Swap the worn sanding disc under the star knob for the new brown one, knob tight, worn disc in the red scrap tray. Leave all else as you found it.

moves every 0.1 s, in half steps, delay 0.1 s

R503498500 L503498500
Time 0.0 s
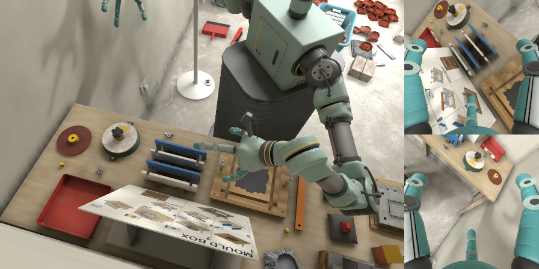C560 R429651463502555416400500497142t500418647i571541647m429541647e479660536 L518657326435567535550503587142t500582647i571459647m429459647e609663298

B496498505
B486492516
B473483532
B461475545
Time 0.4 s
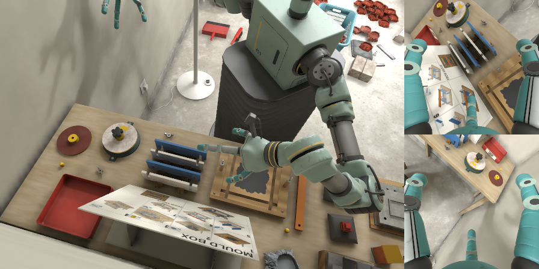C560 R430652460505555417400500494142t500418647i571541647m429541647e479660536 L522658326434568534547502588142t500582647i571459647m429459647e613663300

B453470555
B449468559
B451468558
B456472552
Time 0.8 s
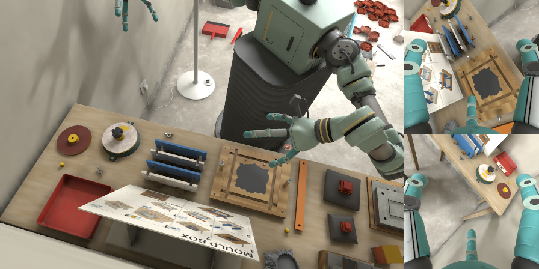C560 R440651458516555418402500481142t500418647i571541647m429541647e477660538 L550657337430567524535503594142t500582647i571459647m429459647e644663324

B466478541
B479486526
hold
hold
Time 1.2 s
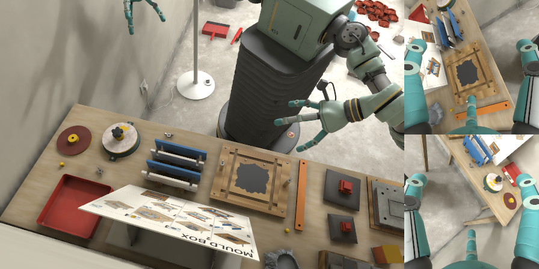C560 R448651455526554420405500469142t500418647i571541647m429541647e475660538 L571657350428567515523503597142t500582647i571459647m429459647e665664347

hold
hold
hold
hold
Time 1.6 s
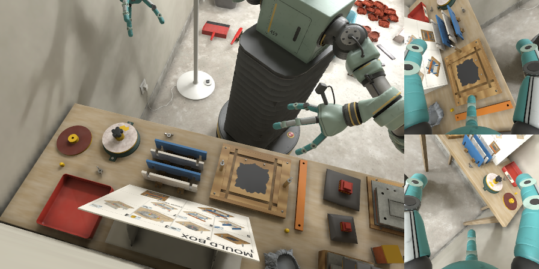C560 R447651453526555421405500469142t500418647i571541647m429541647e474660538 L570658347428567515523503597142t500582647i571459647m429459647e666663347

hold
hold
hold
hold
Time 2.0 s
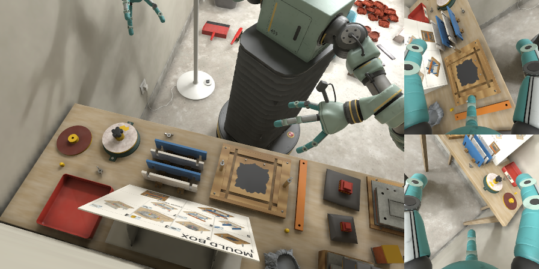C560 R447651454526555420405500469142t500418647i571541647m429541647e475660539 L571657348428568515523503597142t500582647i571459647m429459647e666663347

hold
R503496503
hold
L501498502
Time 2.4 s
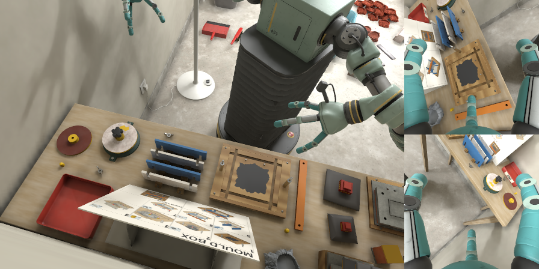C560 R447651454526555420405500469142t500418647i571541647m429541647e475660539 L571657348428567515523503597142t500582647i571459647m429459647e666663347

R507500499500498497500t500506500i495497500m505497500 L507498499500498500500t500494500i495503500m505503500
R523508496500494487500t500512500i490494500m510494500 L523496493500494497500t500488500i489506500m511506500
R542516491500488472500t500511500i490494500m510494500 L548492486501488492500t500489500i490506500m510506500
R568528484498478452500t500509499i491495499m509495499 L580488477501482486500t500491500i491505500m509505500
R585534480498472436500t500506500i491495500m509495500 L603484470500476482500t500494500i490506500m510506500
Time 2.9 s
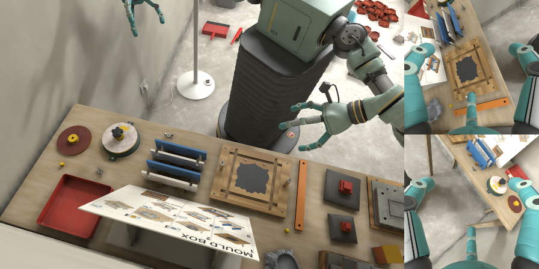C560 R451653453533552421406507466123t500430647i560535647m440535647e475661538 L574657347429569513520502598123t500570647i560465647m440465647e668662348

R594534481496470424500t500505500i490495500m510495500 L617480472500472479500t500495500i490506500m510506500
R592526485498470420500t500506500i490494500m510494500 L623474478501470476500t500495500i491505500m509505500
R582518488500472416500t500507500i490494500m510494500 L617470487502470477500t500493500i490506500m510506500
R573510491502474415500t500508500i490494500m510494500 L612466500503470479500t500492500i490506500m510506500e605364590
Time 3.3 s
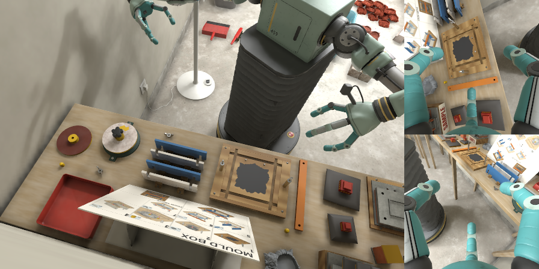C560 R465657450561533428422540452100t500438647i548528647m452528647e475670535 L591655342435576504506500600101t500563647i549472647m451472647e683652354

R559506489504476415500t500508500i490494500m510494500 L613460510506470482500t500492500i490506500m510506500e596366602
R548500488507480415500t500508500i490494500m510494500 L612458521511468485500t500492500i490506500m510506500
R533498483510482416500t500508500i496497500m504497500 L599464527517470496500t500491500i490506500m510506500
R522494476516484416500t500508500i496498500m504498500 L577474529523472509500t500492500i495503500m505503500
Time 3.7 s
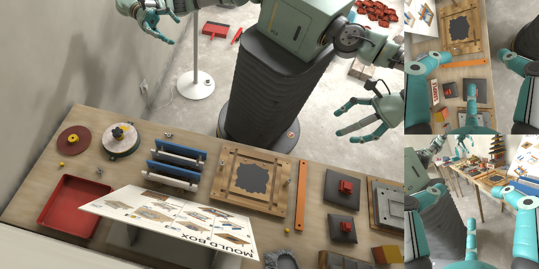C560 R474657449577503437453569446075t500448647i537521647m463521647e478681529 L608649343443582497490497599075t500552647i537479647m463479647e699632368

R510494468521486417500t500511500 L546486524527478522500t500489500i495503500m505503500
R501492457527488417500t500505499i491495498m509495498 L521496519527482532500t500488500i496502500m504502500
R490494445532490420500t500501500i499499500m501499500 L501504510527486538500t500498499i497502499m503502499
R484494435539492422500t500504499i497498499m503498499 L485506504526486543500t500490497i485508495m515508495
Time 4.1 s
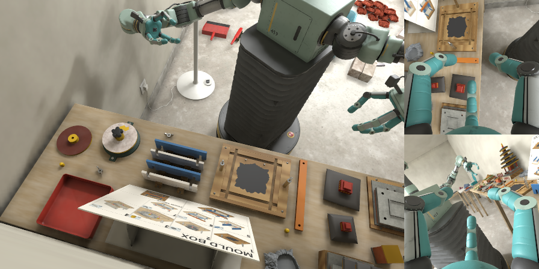C560 R476656444577475441491587452060t500458646i531518646m469518646e481690523 L615647346435576500479482596057t500539647i530483647m470483647e708628380

R480494423545492426500t500503501i503502501m497502501 L472508498526488549500t500495500i499500500m501500500
R479496413549492427500t500503500 L461506491527488553500t500491498i491505497m509505497
R480496402553492429500 L449506486529488556500t500500501i506497502m494497502
R481496393555492432500e504506439 L439504481532486557500
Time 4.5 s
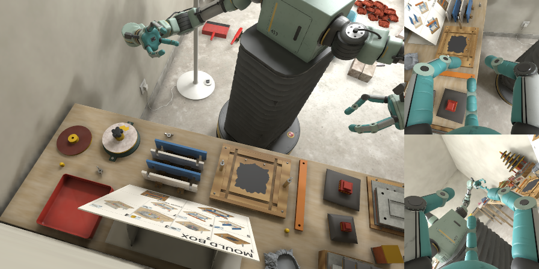C560 R473655432567461437529592473061t500461647i533519647m467519647e483695516 L610648346418557505480464591040t500531645i522487645m478487645e712634384

R481496385561492436500 L428504477533486558500i507496502m493496502
R483496381562492437500 L418502475535484557500
R488496374563492439500 L407500471538482554500
R493494370565494440500 L395500468543482550500
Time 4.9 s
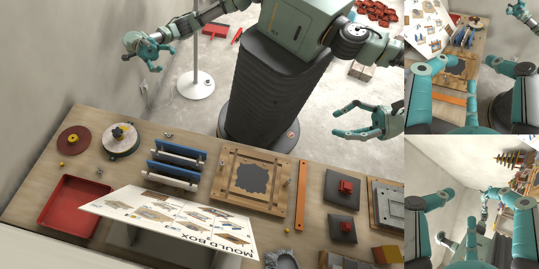C560 R469655414557461427559581503062t500461646i534520647m466520647e483695507 L599648342405529506488443582051t500534646i529483647m471483647e711641382

R500492367566494442500 L386500468545480544500
R505490363567496443500 L378500470547480537500
R513488361569498445500 L373502474549478527500
R522484359570502446500 L371504478548478520500
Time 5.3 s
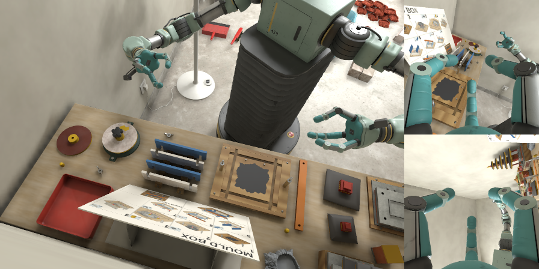C560 R469654393549471418580553529062t500461646i534520647m466520647e481690497 L582647337400506501496424565052t500534646i529483647m471483647e704646372

R532480355570506446500 L375508485547478510500
R539476360568508450500 L384510490544480502500
R543476380559508458500 L408508496536482496500
R542478401550510466500 L429504500526486494500
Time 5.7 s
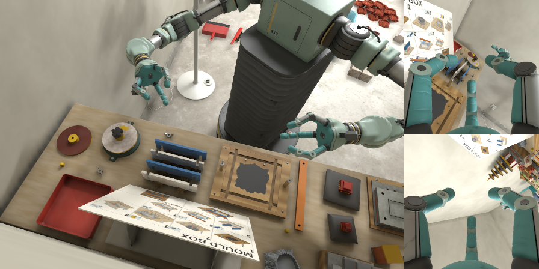C560 R473653370542490410590517540062t500461646i534520647m466520647e479679486 L563649334400501491495410544052t500534646i529483647m471483647e691647360

R541482418542510472500 L446502501520488493500
R549482419542512472500 L450502503521486490500
R563480407549514472500 L440506503527480485500e433446465
R583482396555518469500 L437508503532474479500e422422464
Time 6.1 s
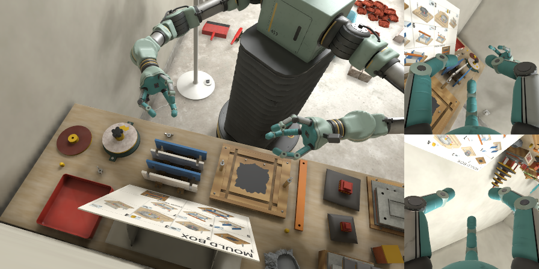C560 R479651356537505407593493537062t500461646i534520647m466520647e478667477 L554650333401506484489406532052t500534646i529483647m471483647e682645353

R596488393559524471500 L443508504535468473500
R602498404560530475500 L460506502534462469500
R602510416563534481500 L479502502534456466500e429416484
R594522431562542487500 L498496507534452466500e437424490
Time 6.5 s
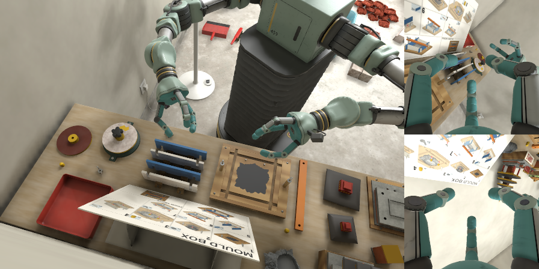C560 R493651339529528409593470521062t500461646i534520647m466520647e482649464 L545652333407523472473404511052t500534646i529483647m471483647e671633349

R579538444560550494500 L518492509533450467500
R559546461555560500500e598390417 L536484514534448472500e456432503
R533550477549570508500 L554476517533444474500e467432510
R511542491539572515500 L561472522532446479500
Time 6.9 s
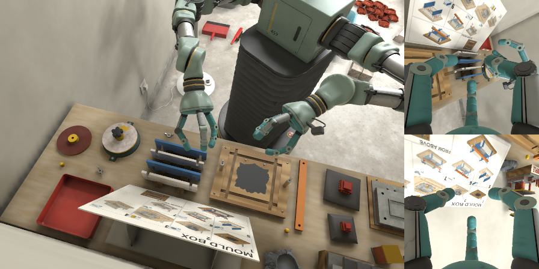C560 R504656331513552416593465493062t500461646i534520647m466520647e494629451 L547652333420541457459409489052t500534646i529483647m471483647e664622348

R494530500527564516500 L559470523526454484500
R488518505516550513500 L548476520519466489500
R490508506 L530484514
R494502505504516505500 L515492508506488498500
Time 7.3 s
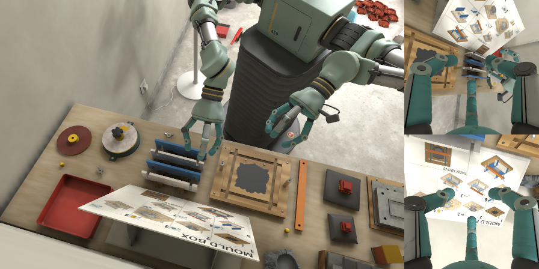C560 R504663330480567428586477454062t500461646i534520647m466520647e507618443 L557648336438556446457417464052t500534646i529483647m471483647e661613351

hold
hold
hold
hold
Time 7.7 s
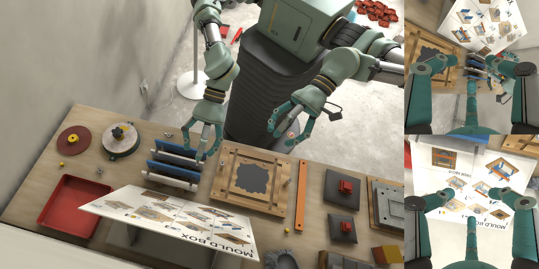C560 R503664330476567430584478450062t500461646i534520647m466520647e509617441 L558648336440557444458418461052t500534646i529483647m471483647e661611351

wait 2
R501496507 L500494506
R502496509
hold
L500494506
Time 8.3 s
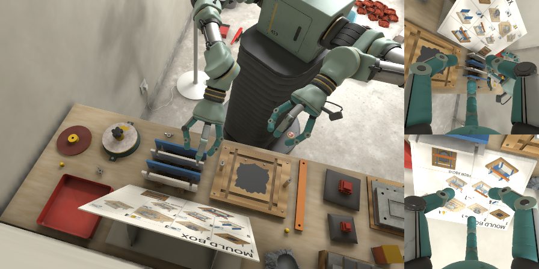C560 R503663330476567430584479450062t500461646i534520647m466520647e509617442 L558648336440557444458418461052t500534646i529483647m471483647e661611351

hold
R501496504
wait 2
B502499499
B509495498
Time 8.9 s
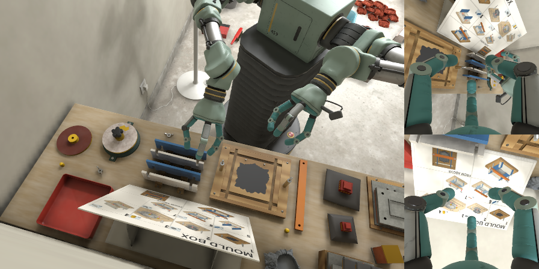C560 R503663330476567430584479450062t500461646i534520647m466520647e509616442 L558648336440557444458418461052t500534646i529483647m471483647e661611351

B518491496
B528486494
B536481491
B543477490
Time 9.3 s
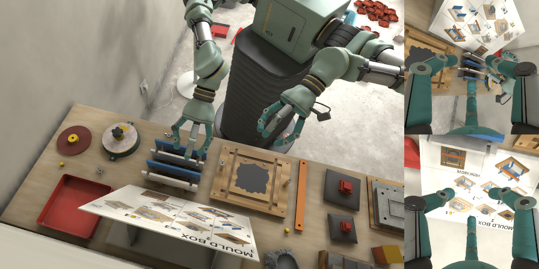C560 R493663330475567430583479449062t500461646i534520647m466520647e502617441 L547648335439557445458418462052t500534646i529483647m471483647e652610349

B548475489
B553473488
L505496503500500500500 B555471487
B556470487
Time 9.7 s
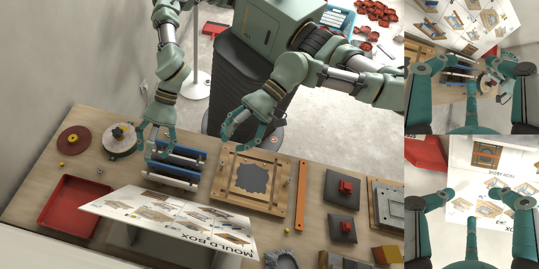C560 R465663328472567431582479446062t500461646i534520647m466520647e479616439 L520648331437557447456418463052t500534646i529483647m471483647e627610342

B555471487
B553472487
L503496503 B549474488
B544477489
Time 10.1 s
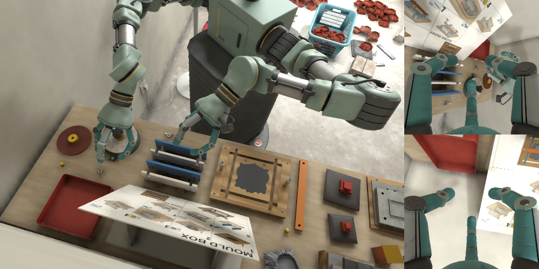C560 R435663327470567432580478443062t500461646i534520647m466520647e453616437 L490648328436558450455418464052t500534646i529483647m471483647e598611335

B537481491
B529485493
B521489495
B512494497
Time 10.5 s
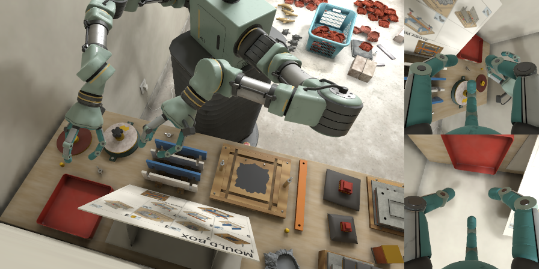C560 R415663326469567433578478442062t500461646i534520647m466520647e435616437 L470648326435558451454418466052t500534646i529483647m471483647e577611331

hold
hold
hold
hold
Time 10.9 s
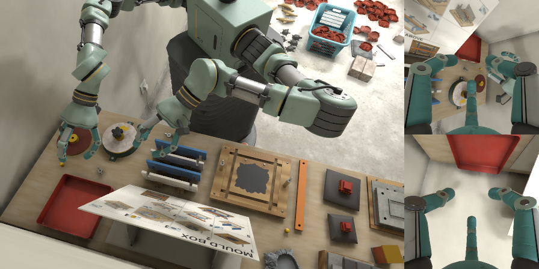C560 R414663327468567433578479441062t500461646i534520647m466520647e432616437 L469647326434557451454418466052t500534646i529483647m471483647e573611330

hold
hold
hold
hold
